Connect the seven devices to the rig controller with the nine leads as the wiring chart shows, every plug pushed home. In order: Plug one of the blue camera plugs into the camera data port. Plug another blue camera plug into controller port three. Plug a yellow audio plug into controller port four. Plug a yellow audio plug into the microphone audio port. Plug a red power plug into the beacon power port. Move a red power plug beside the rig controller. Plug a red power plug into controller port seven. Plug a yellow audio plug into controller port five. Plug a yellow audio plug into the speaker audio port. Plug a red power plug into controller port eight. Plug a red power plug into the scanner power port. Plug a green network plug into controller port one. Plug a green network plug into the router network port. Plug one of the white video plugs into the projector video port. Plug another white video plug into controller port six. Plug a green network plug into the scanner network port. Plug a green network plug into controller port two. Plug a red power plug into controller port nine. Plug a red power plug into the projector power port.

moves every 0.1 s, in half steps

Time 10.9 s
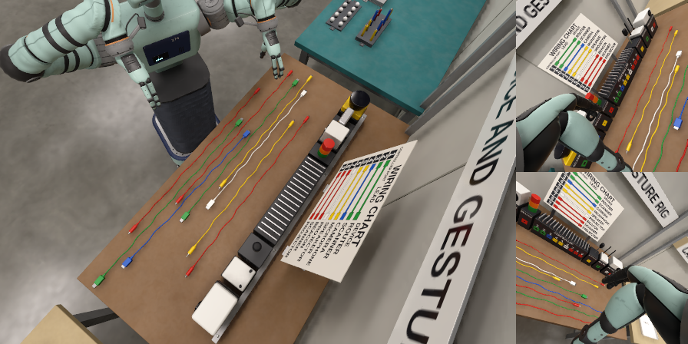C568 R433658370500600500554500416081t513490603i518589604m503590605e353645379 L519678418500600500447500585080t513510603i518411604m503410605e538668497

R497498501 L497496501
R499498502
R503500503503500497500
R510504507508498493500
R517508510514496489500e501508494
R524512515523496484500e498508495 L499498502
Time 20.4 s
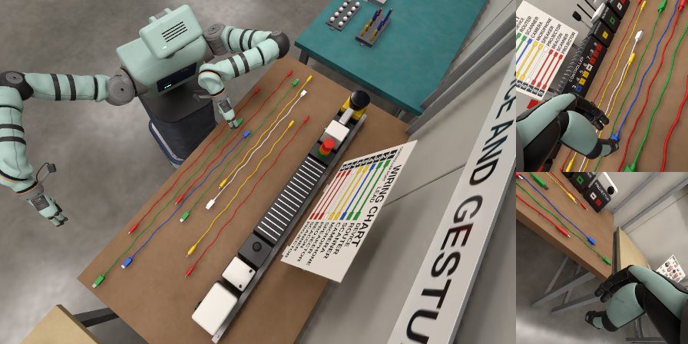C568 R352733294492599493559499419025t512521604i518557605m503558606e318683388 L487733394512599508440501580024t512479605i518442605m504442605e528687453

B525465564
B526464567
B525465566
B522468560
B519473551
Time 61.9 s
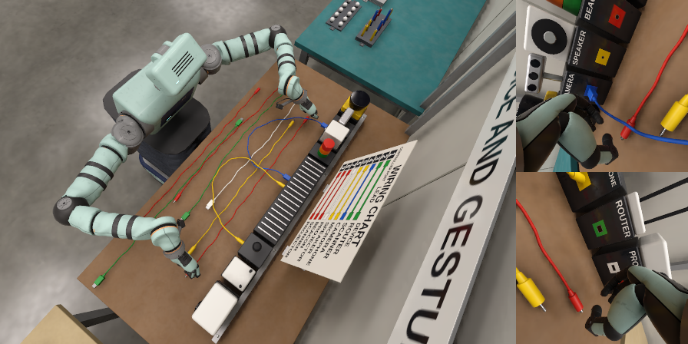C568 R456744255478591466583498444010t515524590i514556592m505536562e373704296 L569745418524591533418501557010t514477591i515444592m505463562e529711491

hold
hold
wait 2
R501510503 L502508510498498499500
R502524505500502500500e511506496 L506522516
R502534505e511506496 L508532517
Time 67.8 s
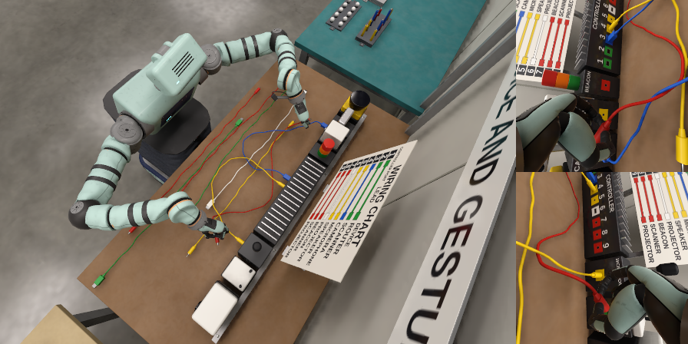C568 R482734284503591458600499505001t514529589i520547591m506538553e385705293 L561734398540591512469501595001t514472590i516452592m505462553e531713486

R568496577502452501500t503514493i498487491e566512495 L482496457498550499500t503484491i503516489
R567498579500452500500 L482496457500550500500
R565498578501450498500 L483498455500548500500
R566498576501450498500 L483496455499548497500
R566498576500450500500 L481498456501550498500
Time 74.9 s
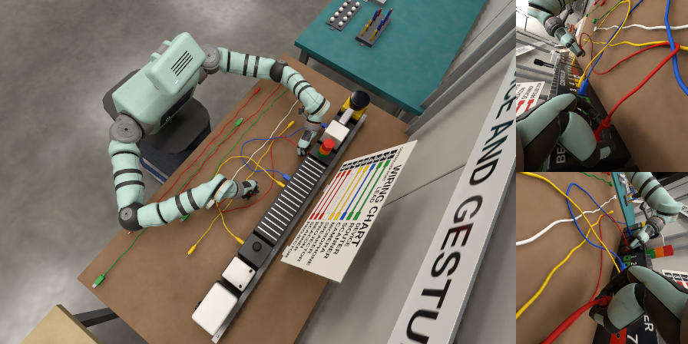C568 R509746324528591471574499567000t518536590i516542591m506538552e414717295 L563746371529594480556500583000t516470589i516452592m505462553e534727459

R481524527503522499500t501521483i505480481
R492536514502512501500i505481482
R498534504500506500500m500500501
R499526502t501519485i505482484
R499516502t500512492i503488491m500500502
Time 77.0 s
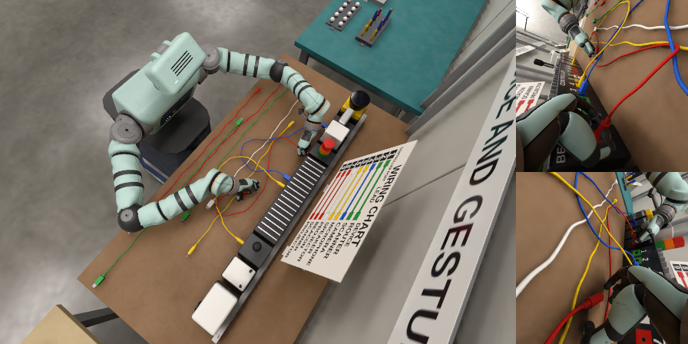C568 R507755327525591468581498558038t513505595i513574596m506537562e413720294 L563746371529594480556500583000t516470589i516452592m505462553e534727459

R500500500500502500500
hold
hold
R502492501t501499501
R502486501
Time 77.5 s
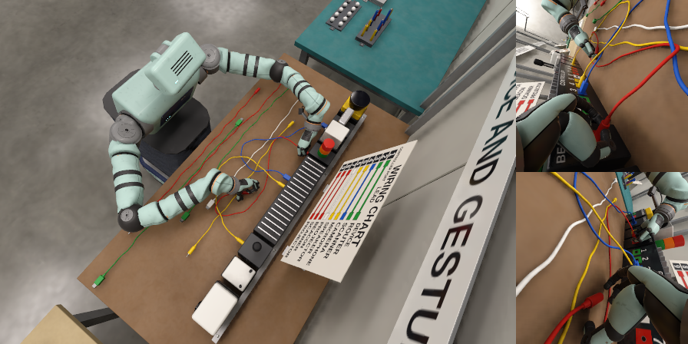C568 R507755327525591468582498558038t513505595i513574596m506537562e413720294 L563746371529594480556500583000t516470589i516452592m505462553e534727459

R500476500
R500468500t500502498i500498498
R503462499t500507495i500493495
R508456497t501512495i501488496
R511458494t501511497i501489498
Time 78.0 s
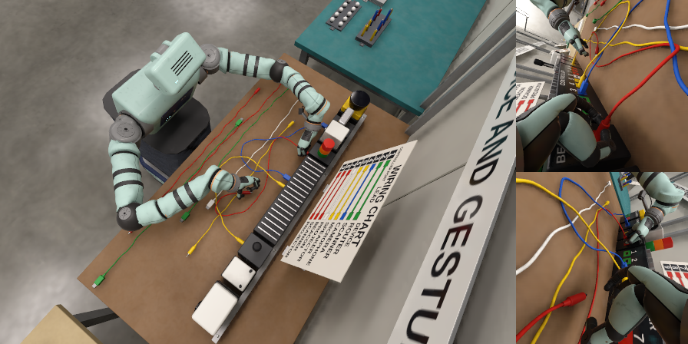C568 R508746327525591468582498558028t513511592i513567592m506537562e414715295 L563746371529594480556500583000t516470589i516452592m505462553e534727459

R511466494t501510499i501490500
R506480496t501508500i501495500
Rt500505500i500499500
Rt499503498i501493497m500500499
Rt499496500i500498500m499500500
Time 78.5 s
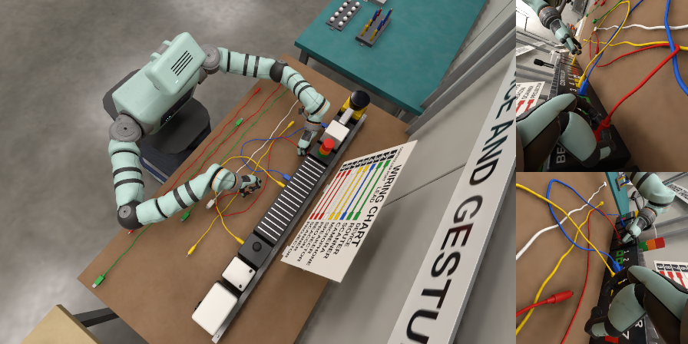C568 R509741326525591468582498558012t514523590i514557591m506537562e415713295 L563746371529594480556500583000t516470589i516452592m505462553e534727459

Rt500501500
Rt501506498i501494498m500500499 L504498500t502485492i503516490
Rt501502500i500501500m500500501 L500496500t500497499i500503499
Ri500501501m500500501 L496496500t500501500i500499500
R499496502t500498501m500500501 Lt500501500i500499500
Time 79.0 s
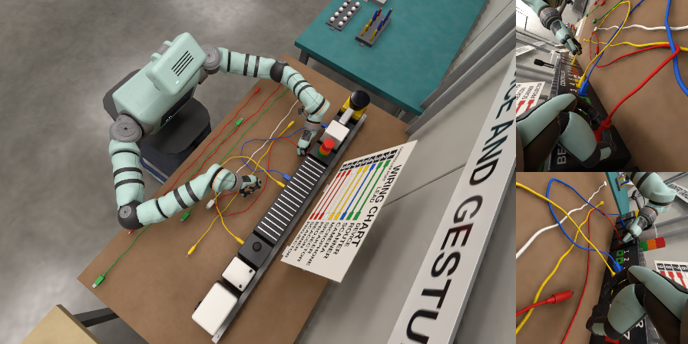C568 R509742326525591468582498558008t514525590i515553591m505537562e415713295 L563746371529593480555500583002t516471589i515451593m505462553e534727459

R497492501t499497501i499503501 L495492502t500502500i500499500
R497480501502498501500t500498500 L490480507500498500500t500502500i500498500
R495468502501496503500 L479466508500494500500t499506500i499494499m500501503
R492458498503494503500t500499500 L464454508498490499500t499504501i499494499m500500505
R485458493507490508500 L443450496499482497500t499502501i499496499m500500505
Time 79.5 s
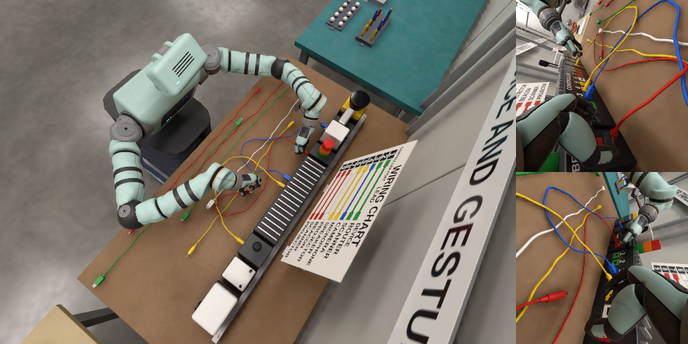C568 R509736325524592470580499560013t514521590i514557592m505537563e415710296 L559740372531593481552501586010t515477590i515445592m505463555e535724462

R474466484511484514500 L416458473499468497500i500499500m500500505
R465478475514480517500 L395470452499458497500m500500504
R459486470516476518500 L387482440499456497500m500501504
R458490472516476518500 L389494434496456498500
R462490476516476518500 L400504439496456498500
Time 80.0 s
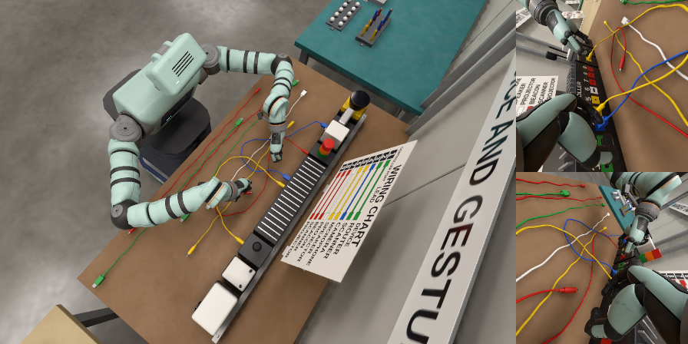C568 R499731320514598486567501574014t514521590i514557592m505537563e411709295 L532734359539592493517500599010t515477590i515444592m505464562e534714453

R469490481515478516500 L417508451497460497500
R479492488510484511500 L442508469496470498500
R487494494507490510500 L464506483496480498500
hold
L495498502
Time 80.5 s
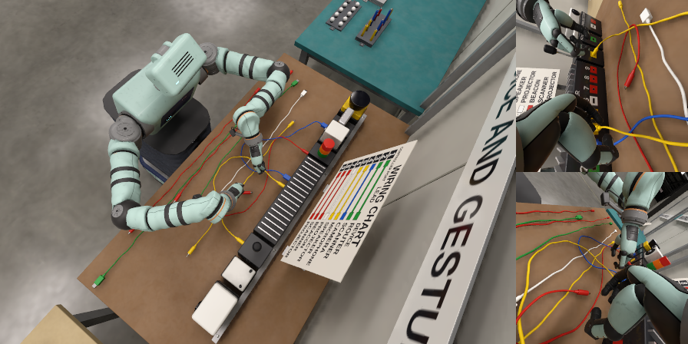C568 R494730316506600496556500583014t514521590i514557592m505537563e412709295 L519736351542591501492502600010t515477590i515444592m505464562e530709440

hold
hold
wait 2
R497496503 L501498503
hold
R498496504
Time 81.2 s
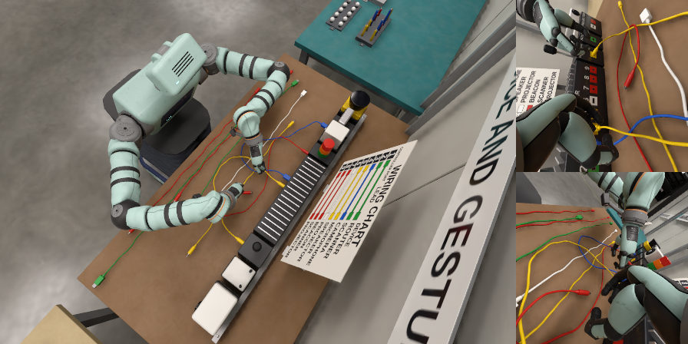C568 R494730317505600496556500583014t514521590i514557592m505537563e412708295 L519736351542591501493502600010t515477590i515444592m505464562e530709440

hold
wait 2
B500493500
B501478499
B501464499
B501454499
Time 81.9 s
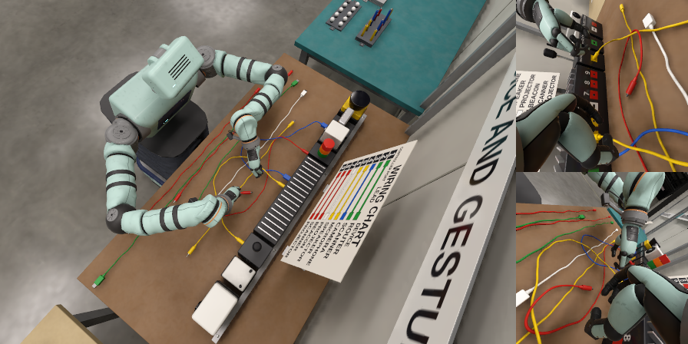C568 R492729313505600495556501583014t514521590i514557592m505537563e407708288 L516736347541591500493503600010t515477590i515444592m505464562e526709432

B502452498
B502458498
B501471499
L505496513499500502500 B500487500
hold
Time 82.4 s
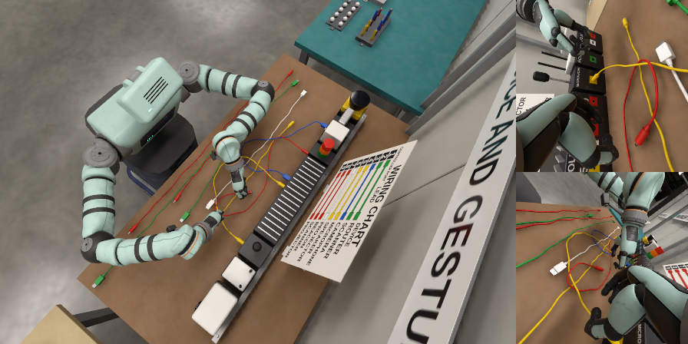C568 R478730292505600497557500582014t514521590i514557592m505537563e397708272 L503736327542591502493501600010t515477590i515444592m505464562e516709417

hold
hold
hold
hold
hold
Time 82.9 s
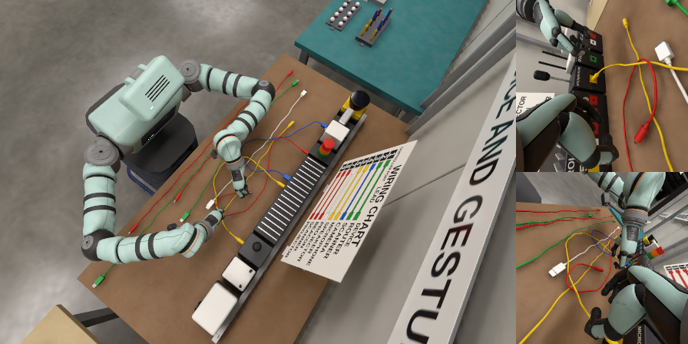C568 R478730293505600496557500582014t514521590i514557592m505537563e396708272 L503736328541591501493502600010t515477590i515444592m505464562e516709416

hold
hold
L499498502
L499500502
L498516504
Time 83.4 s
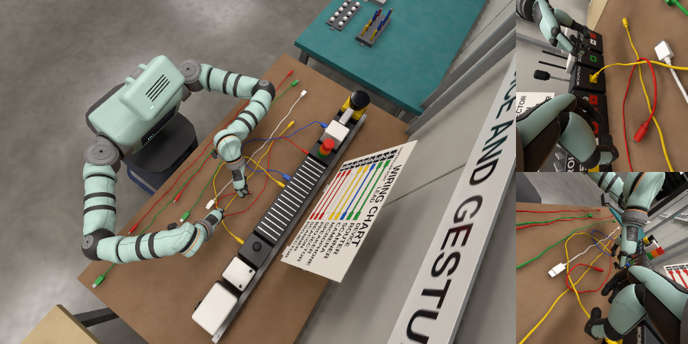C568 R479730293505600496557500582014t514521590i514557592m505537563e396708272 L503737328541591501493502600010t515477590i515444592m505464562e516709416

L499534506
L499556506
L501568507500498500500
L500560504
L498544504
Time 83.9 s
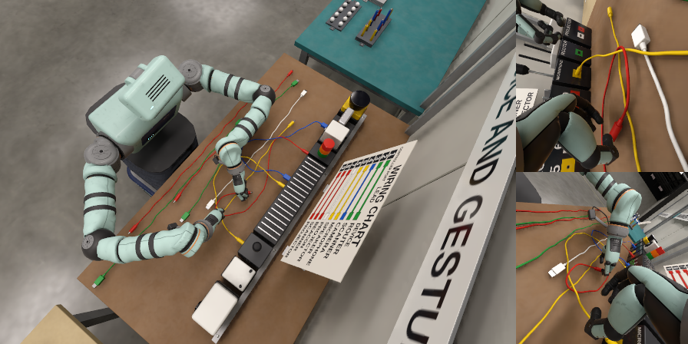C568 R479730294505600496557500582014t514521590i514557592m505537563e396708272 L504752329541591502492502600010t515477590i515444592m505464562e517718418

L498528504
L499514502
L499504502
hold
hold
Lt500495500i500505500
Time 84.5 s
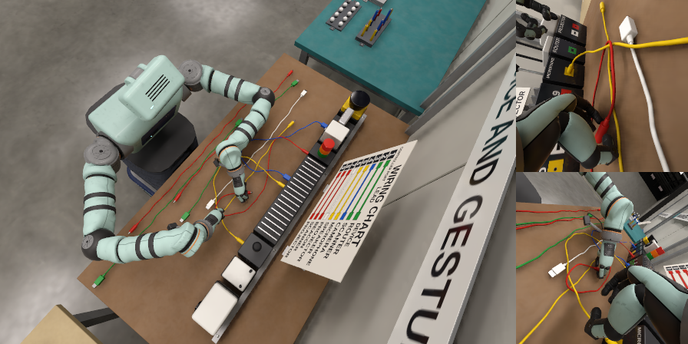C568 R479730294505600496557500582014t514521590i514557592m505537563e396708272 L504756329541591502492502600010t515477590i515444592m505464562e517721418

hold
Li500505500
Li500505500
Li500505500
Lt500501499i500502499
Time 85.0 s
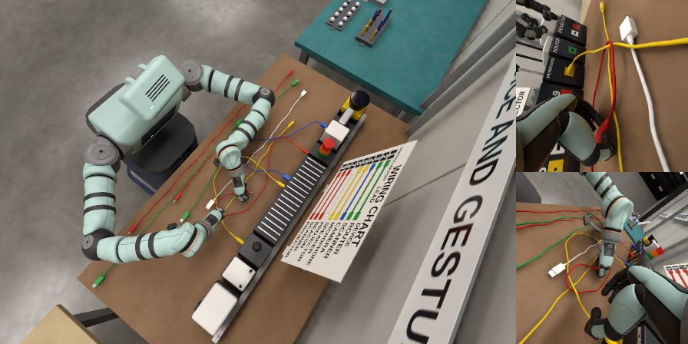C568 R479730294505600496557500582014t514521590i514557592m505537563e396708272 L504756329541591501492502600003t514473591i515450592m505464562e517721418

Lt501494496i502507495m500500498
Lt502487493i503512492m500500497
hold
Lt501491496i502509496m500500497
Lt500494498i501506498
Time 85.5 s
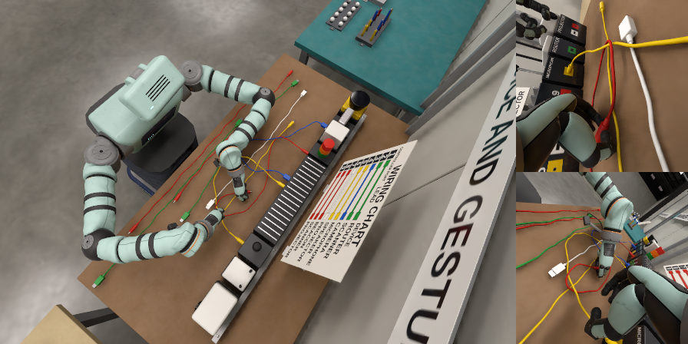C568 R479730294505600496557500582014t514521590i514557592m505537563e396708272 L504756329541591502492502600001t515472589i515451590m506464559e517721418

Lm500500497
hold
L497492503500502500500m500500497
L493480501500506500500
L491464500500514500500
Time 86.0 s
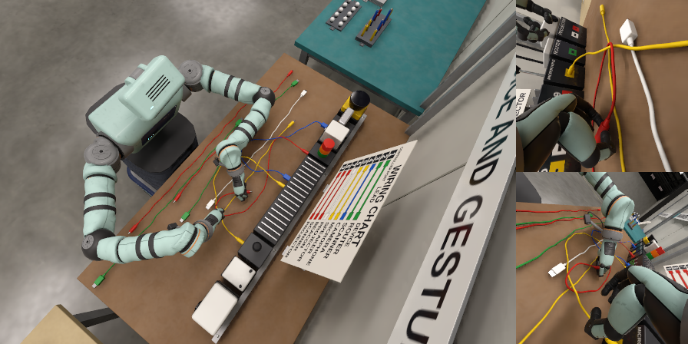C568 R479730293505600496557500582014t514521590i514557592m505537563e396708272 L503755329541591501494502600002t514472590i515451591m506464555e517720418

R497496501 L492446498500522500500m500499498
L502428492500530500500
R496496498 L514416484501536498500
R494498495 L530426472501540498500t501492497i501508496m500499499
R493498492 L545454459500542500500t502491496i502510495
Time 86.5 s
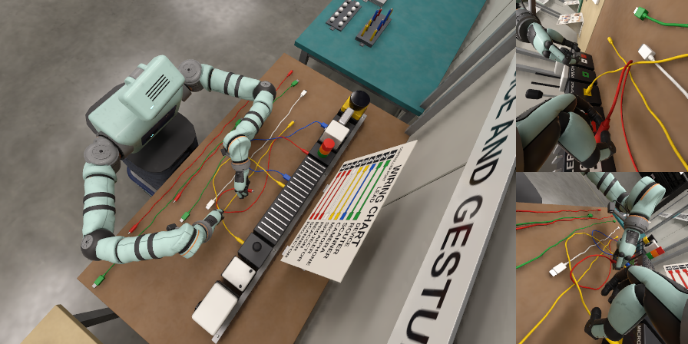C568 R478730293505600496557500582014t514521590i514557592m505537563e396708272 L506737324540591490524501597002t514472590i515451591m506463553e517714419

R493498490 L549488456500542500500t502489495i503511494
R494496493 L542522466499538497500t502488493i503512492
R497496497 L529536480499532497500t502486492i503514491
R497496501 L518532490499526497500t501485492
R497496501 L511520496499516497500t501484492i503515490
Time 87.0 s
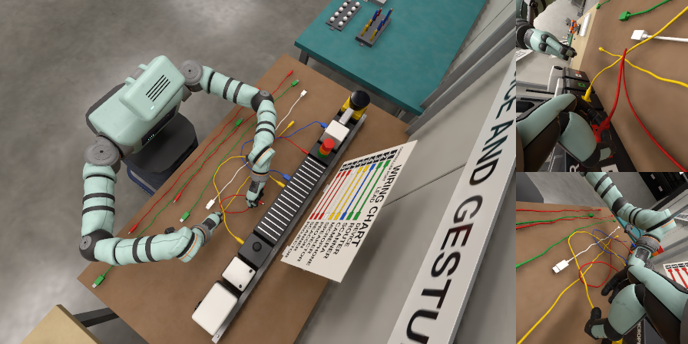C568 R477730290505600496557500582014t514521590i514557592m505537563e395709272 L516741315535591477554500584002t515471589i516452591m506462552e515721413

L503508499
Lt501489495i502512493
Lt501494498i501508496
hold
L501500503501500503500
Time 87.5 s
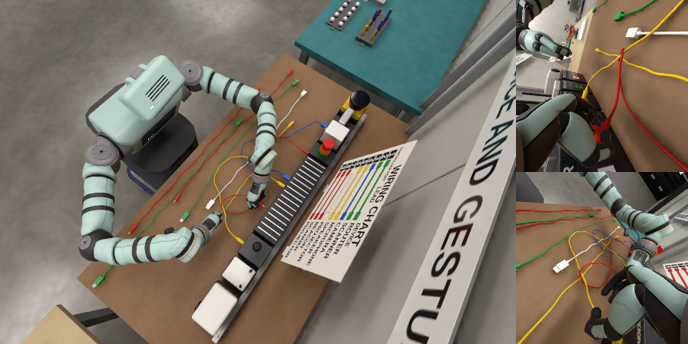C568 R477730290505600496557500582014t514521590i514557592m505537563e395709272 L516743315535591476557500582002t514472590i516452592m506462552e515723413

L504506500505500509500
L508508497508500512500
L506510496508500512500
L503506497507500510500
R498496504 L502500501
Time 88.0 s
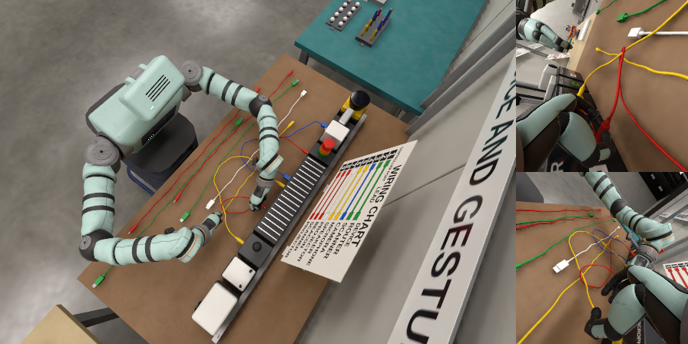C568 R477730290505600496557500582014t514521590i514557592m505537563e395709272 L518746314526595482557500582002t515472590i516452592m506462552e514723409

hold
hold
hold
L499498502499502497500
L501496503496506494500
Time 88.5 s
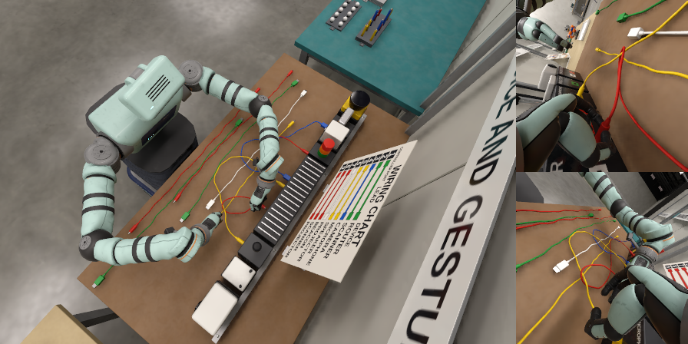C568 R477730290505600496557500582014t514521590i514557592m505537563e395709272 L518746314527595481558500582002t515472590i516452592m506462552e514723409

L502496501
L504496500498502499500
L505496498498502499500
L505496498
hold
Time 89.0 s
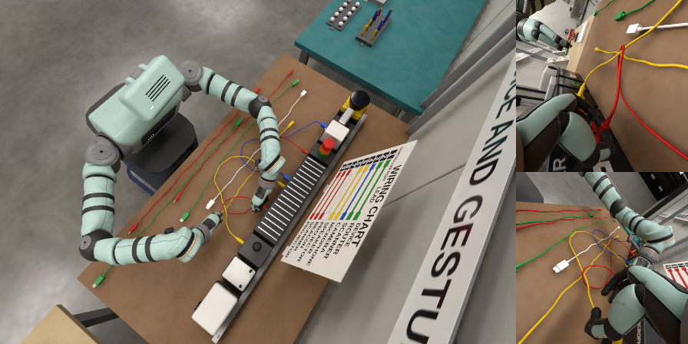C568 R477730290505600496557500582014t514521590i514557592m505537563e395709272 L519746313528594479559500580002t515472590i516452592m506462552e513723409

L502496501
hold
hold
L506498501t502490496i502511494
L511498501t503484492i503515490m500500501
